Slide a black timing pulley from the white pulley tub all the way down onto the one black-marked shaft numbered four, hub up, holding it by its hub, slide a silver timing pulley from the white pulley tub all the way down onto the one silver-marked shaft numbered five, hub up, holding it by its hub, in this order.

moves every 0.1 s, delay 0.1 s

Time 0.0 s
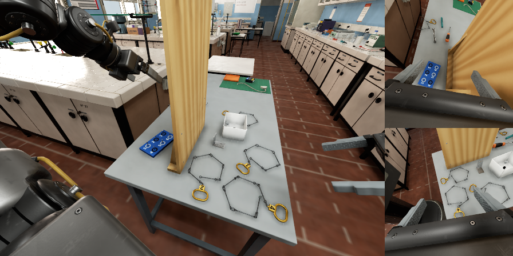C538 R576568303428559537545499589110e649554225 L461546377539568563589489457110e378508309

hold
R500499500 L500499500
R500495500e500495500 L500495500e500495500
R500490500e500490500 L500490500e500490500
R500484499e500484500 L500484499e500484500
R500480499e500480500 L500480499e500480500
R500474500e500476500 L500475500e500476499
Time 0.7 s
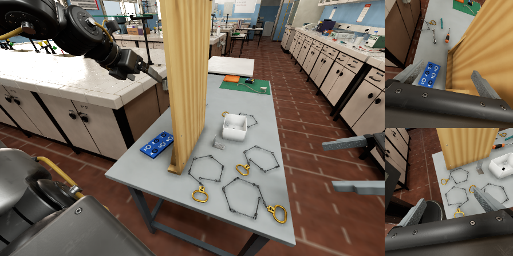C538 R576568303428559536545499589110e649554225 L461546377539568563589489457110e379508309

R500472500e500474501 L500472500e501474498
R500474500e500475501 L500474500e501476499
R500477500e500477500 L500476500e500477500
R500476500e500477500 L500476500e500477500
R500477500e500477500 L500477500e500477500
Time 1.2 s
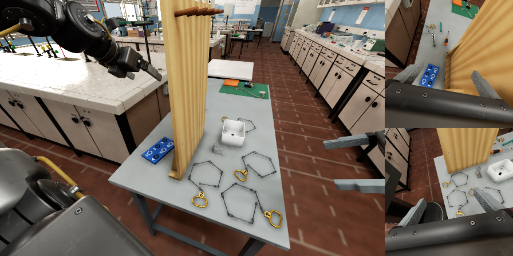C538 R576566303428559536545499589110e649553226 L461545377539568562589489457110e379507308

R500477500e500477500 L500477500e500477500
R500477500e500477500 L500477500e500477500
R500477500e500478500 L500477500e500477500
R500478500e500478500 L500478500e500478500
R500479500e500479500 L500479500e499479500
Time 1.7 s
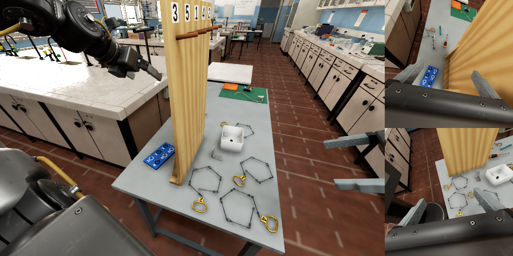C538 R576566303428559536545499589110e649552226 L461544377539568562589489457110e379506308

R500480500e500479499 L500480500e499479500
R500478500e500478500 L500478500e500478500
R500478499e500478500 L500478500e500478500
R500477499e500478500 L500477499e500478500
R500477500e500478500 L500477499e500478500
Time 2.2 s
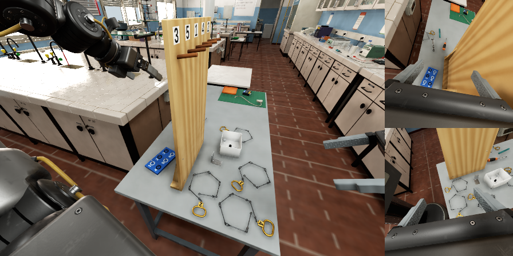C538 R576566303428559536545499589110e649552226 L461545377539568563589489457110e379506308

R500478500e500478500 L500478500e500478500
R500479500e500478500 L500479500e500478500
R500478500e500478500 L500478500e500478500
R500478500e500478500 L500478500e500479500
R500480499e500480500 L500480500e500480501
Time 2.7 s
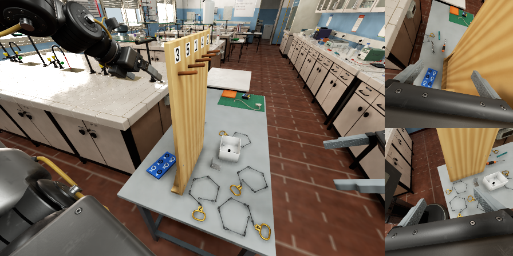C538 R576566303428559536545499589110e649552226 L461544377539568563589489457110e379506308

R500479500e500479500 L500479500e500479500
R500479500e500479500 L500479500e499479500
R500482500e500481499 L500482500e499481501
R500488500e501485499 L500488500e498485502
R500494500 L500494500e499491502
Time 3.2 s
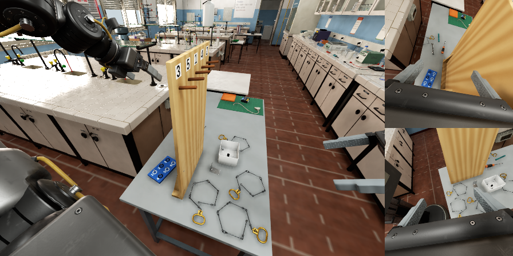C538 R576567303428559537545499589110e649553225 L461545377539568563589489457110e379507309

hold
hold
hold
hold
L500500499500500500460
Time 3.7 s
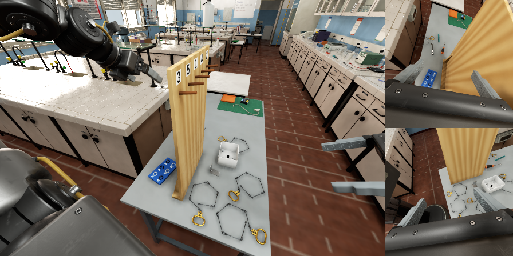C538 R576568303428559536545499589110e649554225 L461547377539568562589489457110e378508309

L499506500498501500460
L499514501495501499460
L499526503492502498460
L499537504489503497460
L499548505485504497464
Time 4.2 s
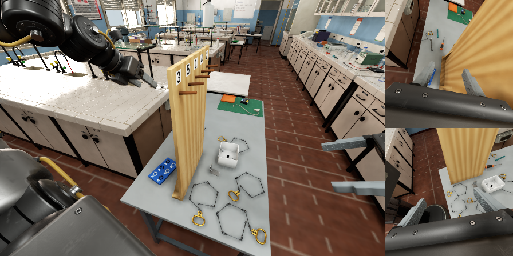C538 R576568303428559537545499589110e649554225 L461553377541572557588484456057e378511311

L498554505483504497500
L498556504482505497500
L498555503482505496500
L497555502484505496500
L496557501487504495500
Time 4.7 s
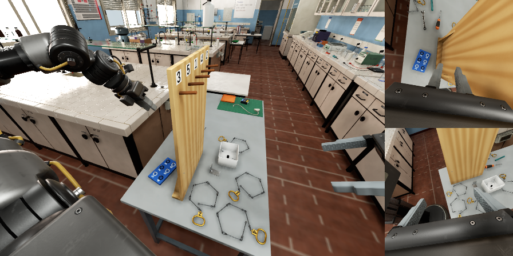C538 R576568303428559536545499589110e649554225 L460580379549582531583466456029e376526320

L496556499488504495500
L495556498488504495500
L494556496490504495500
L495555494492504494500
L494554492494503494500
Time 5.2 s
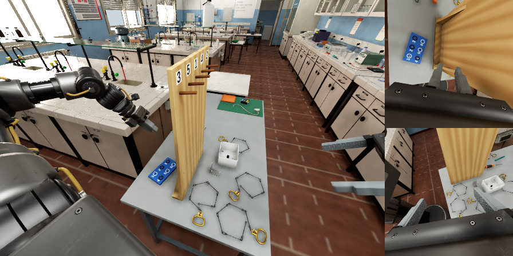C538 R576568303428559536545499589110e649554225 L457610378558581509576450459029e375545325

L493555489495503494500e495539497
L493554486498503494500e490553490
L493553484500502494500e490565482
L492552480503501494500e488568471
R500499499 L494548478506500494500
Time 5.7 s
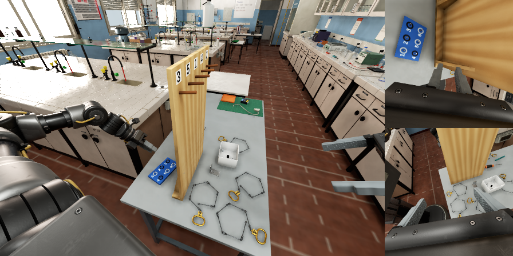C538 R576568303428559536545499589110e649554225 L454634372566575504569441458029e372564322

L494542475507499495500
L496533477508499496500
L498524482507499497500
L499516488505499498500
L499508495
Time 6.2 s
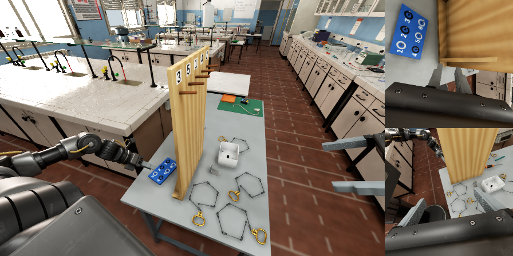C538 R576568303428559536545499589110e649554225 L452652362571569513565442451029e367589304

hold
hold
hold
L502503495502500500500
L503507489505500499500
L505514480509499498500
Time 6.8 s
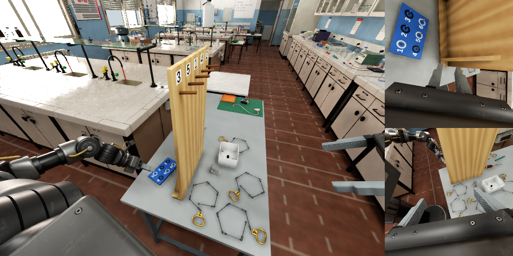C538 R576568303428559536545499589110e649554225 L452653360572568515565442450029e366591300

L507518473513499498500
L513522464516498499500
L519521459517498500500
L526520456517498502500
L531516458516498504500
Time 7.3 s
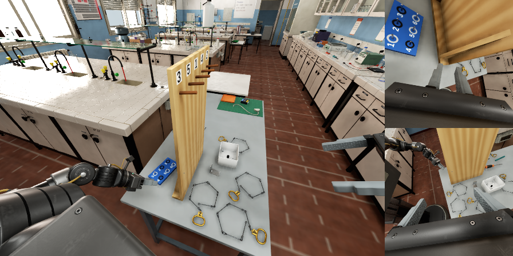C538 R576568303428559536545499589110e649554225 L458663345572562532565455440029e369607275

L536513460513498505500
L540511463510498506500
L544510467507498507500
L546509471504499508500
L548508474500499509500
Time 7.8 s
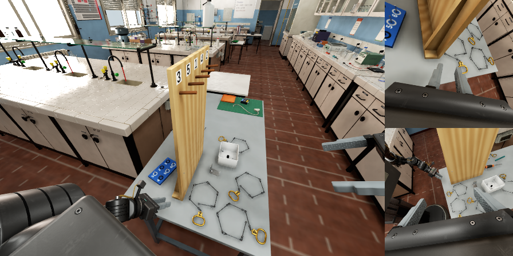C538 R576568303428559536545499589110e649554225 L477669327564562545571473435029e386626252

L549508477498499510500
L546508480496499509500
L539507484496500508500
L529505489497500506500
L519503492498500504500
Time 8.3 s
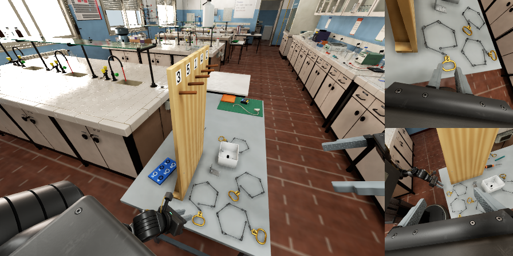C538 R576568303428559536545499589110e649554225 L498672317554572543575482437029e413641242

L509501496
L503500498499500501500
L500500500
hold
hold
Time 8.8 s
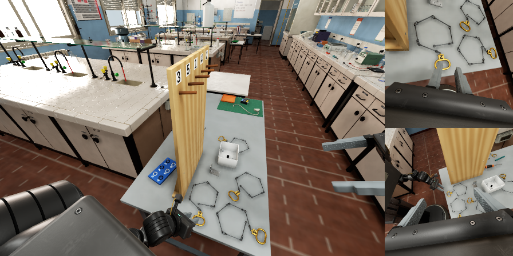C538 R576568303428559536545499589110e649554225 L502673316552574542576483437029e419642239

B500500498
B500500493
B501500485
B502500476
L501500500 B502500467
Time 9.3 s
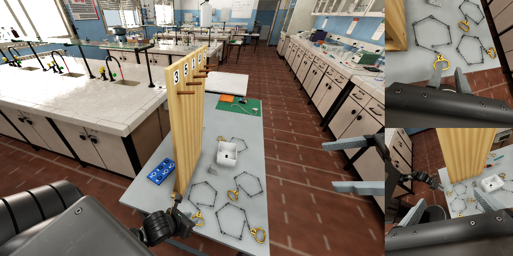C538 R576568303428559536545499589110e649554224 L502673316552574542576482437029e419642240

B503500459
R501500499 B503500452
R501500499 B504500446
B504500440
B505500433
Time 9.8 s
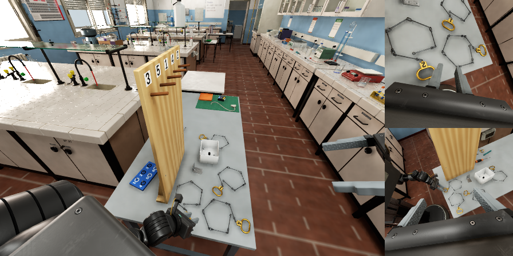C538 R577568303428559536545499589110e649554222 L502673316552574542576483437029e420643241

L501500500 B505500427
R501500499 B505500423
B505500419
B505500416
L500500499500501500500 B506499413
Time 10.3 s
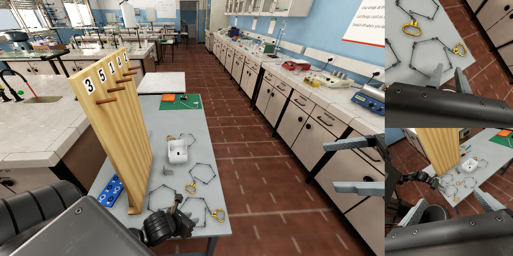C538 R577568303428559536545499589110e649554225 L502673316552574542576483437029e419643239

B506499412
B506499411
B506499413
B506499412
B506499413
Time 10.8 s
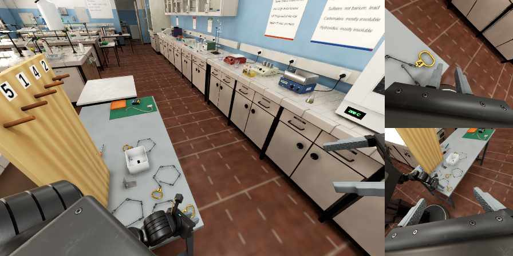C538 R577568303428559536545499589110e649554225 L502673316552574542575483436029e418643240

B505499417
B505500421
L499499500 B505500426
B505500429
B504500435
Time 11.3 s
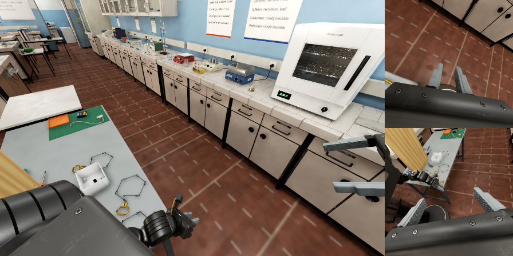C538 R577568303428559536545499589110e649554225 L502673316552574542575483436029e418643240

B504500441
B504500448
L499500500 B503500455
R498500501 B502500462
B502500471
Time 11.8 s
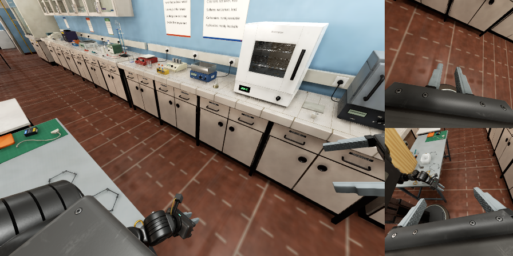C538 R577568303428559537545499589110e649554225 L502673316552574542575483436029e418643241

L499500500500499500500 B502500480
B501500488
R500500501
hold
L499500500
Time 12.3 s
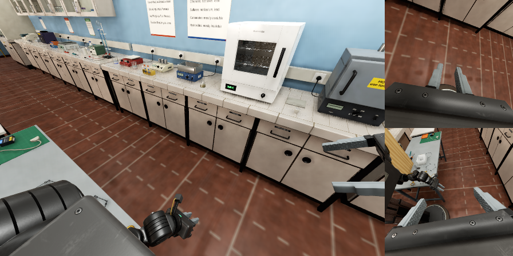C538 R576568303428559536545499589110e649554225 L502673316552574542576483437029e419643239

hold
hold
R500500500
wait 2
L494500504500499502500
L486500508500498503500
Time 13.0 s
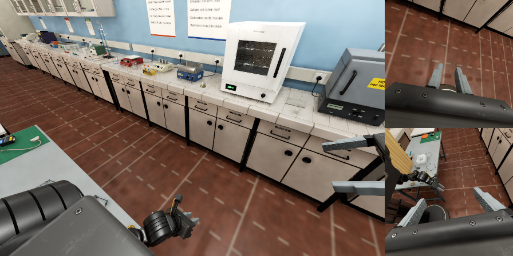C538 R576568303428559536545499589110e649554225 L502673316552574542576483437029e419643240

L475500515501496506500
L465501521501495509500
L457502527501494512500
L450502531502493513500
L447502532502492514500
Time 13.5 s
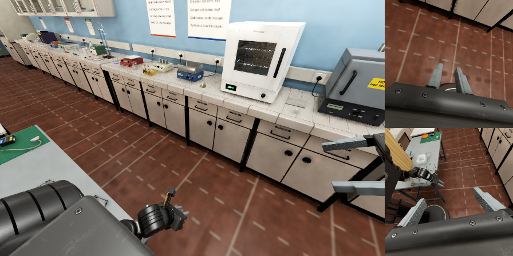C538 R576568303428559537545499589110e649554225 L487673325538580547582495443029e407641252

L445501532502491515500e460482544
L445500532502491515500e457477549
L447500530503492514500e460473545
L458500523502493510500e473480529
L472499514502495507500
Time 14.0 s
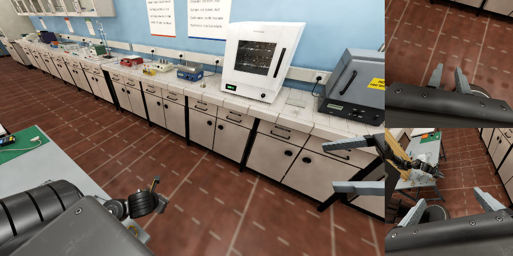C538 R576568303428559537545499589110e649554225 L463674339514584553588515454029e391632268

L480499509501497505500e493493507
L483499508501497505500e490490511
L485499510501498504500e478477533
L483500510501497505500e467453564
L469499515502495508500e465438579
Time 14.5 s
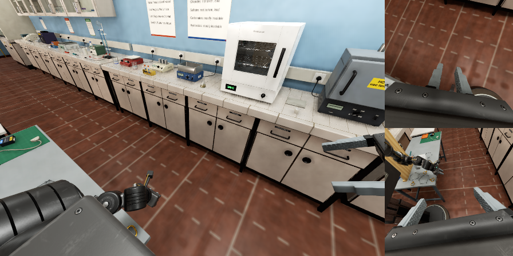C538 R576568303428559537545499589110e649554226 L451673346502583556588524460029e380620285

L455500517503493511500e476447554
L447499519504491512500e484456534
L444498516504490512500e487460526
L440496514505489511500e489454527
L439495510505489510500e490454522
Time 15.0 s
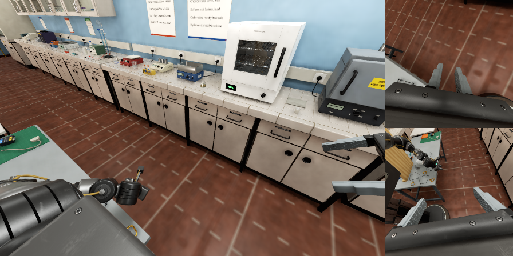C538 R576568303428559536545499589110e649554225 L432673353482579559587540472029e372600302

L439496502503488507500
L439495493503488505500
L443494486502488501500e490455506
L449492483501489499500e499448521
L454495479499489496500e518441545
